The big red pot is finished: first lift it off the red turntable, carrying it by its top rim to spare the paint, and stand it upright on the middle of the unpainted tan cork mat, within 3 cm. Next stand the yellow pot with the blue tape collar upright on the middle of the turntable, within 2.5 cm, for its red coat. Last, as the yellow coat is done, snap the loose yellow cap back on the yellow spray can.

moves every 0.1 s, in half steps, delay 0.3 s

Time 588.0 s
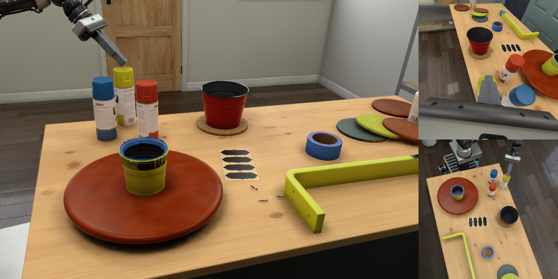C527 R434587556569572488483500401010e307558531

R500500500500500500524
hold
hold
R500504500
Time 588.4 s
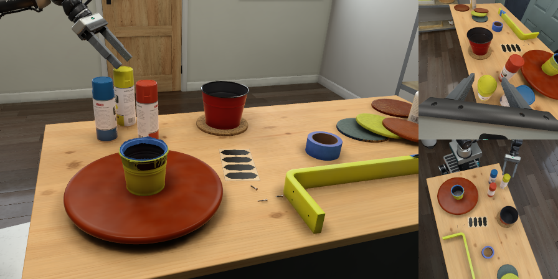C527 R434587556569572488483500401085e307557531

R500520500
R502538499
R504554500e495524507
R506560499e496528509
R504556500
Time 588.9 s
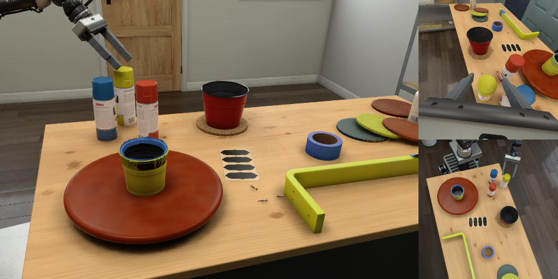C527 R434588556569572488483500401085e307557531

R503546498
R502530499
R500516500
hold
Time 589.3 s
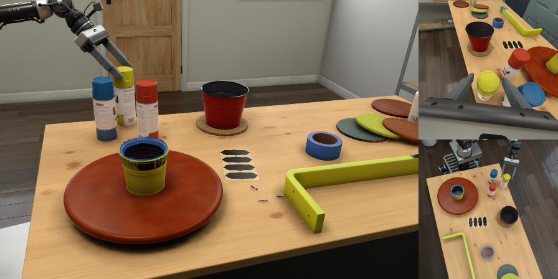C527 R435597556569572488483500402085e306561532

R500502500500500500460
R500502500500500500460
R500502500500500500460
R500502500500500500460
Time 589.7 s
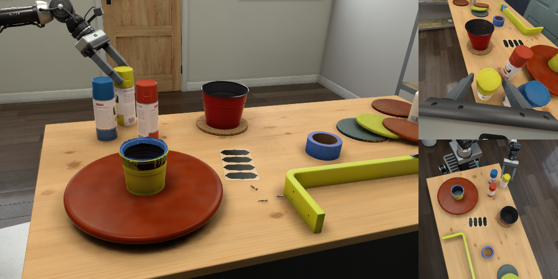C527 R435600556569572488483500401085e306562532

R500502500500500500490
R500500500498500501490
R500500500498500501490
hold
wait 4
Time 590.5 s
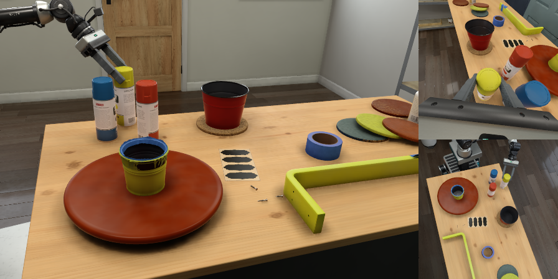C527 R435600556569572488483500401062e306562532

hold
R500492500
R500484500
hold
R500486500
R500492500502500499500
R498494501
hold
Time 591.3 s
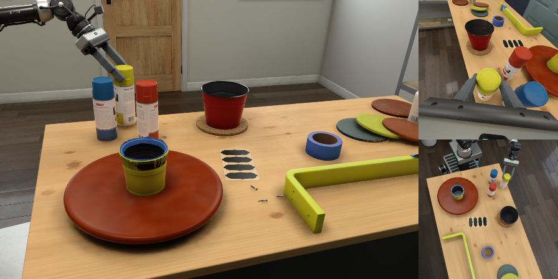C527 R435599556568572487483499402062e306561532

hold
hold
R500504500
R500510500
R500514500
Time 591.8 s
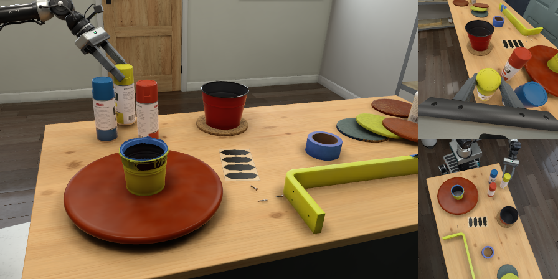C527 R435598556568572488483500402062e306561532

R500512500500500500528e499510503
R500508500e499510503
hold
hold
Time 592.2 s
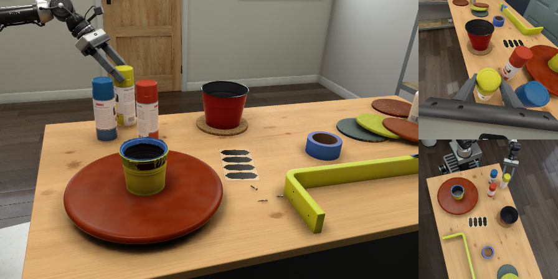C527 R435599556569572488483500402062e306561532

R500498500500500500504
R494476501
R488450502500500500507
R483420503e500470488
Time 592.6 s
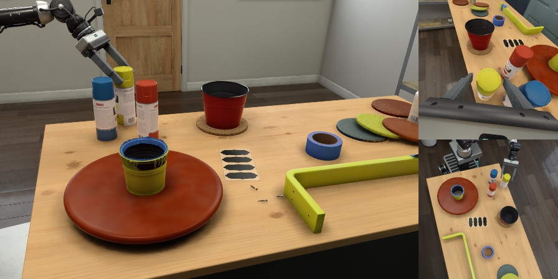C527 R435600556569572488483500402094e306563532

R480402502500500500506e505464488
R483398503e508464491
R488406502500500500503e511464491
R491424500
